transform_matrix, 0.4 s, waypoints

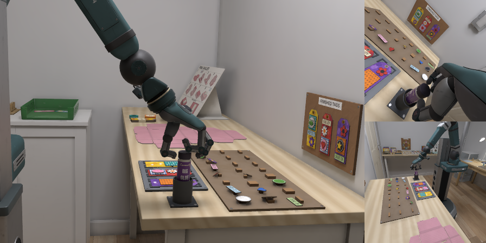R 77 -463 98, 0 -1 -100, 1 -100 1, 27, tips 16 18 106, 16 76 108, 6 43 74. Base. Camera -810 -296 343, 97 -17 -17, -16 -99 4
matrix: 1.000 0.006 -0.001 0.077 0.006 -1.000 -0.005 -0.463 -0.001 0.005 -1.000 0.098; gripper: 0.027; thumb: 0.016 0.018 0.106; index: 0.016 0.076 0.108; middle: 0.006 0.043 0.074
base: 0.000 0.000 0.000

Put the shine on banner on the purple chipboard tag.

matrix: 1.000 0.004 -0.003 0.076 0.004 -1.000 -0.005 -0.465 -0.003 0.005 -1.000 0.116; gripper: 0.024; thumb: 0.016 0.020 0.106; index: 0.016 0.073 0.107
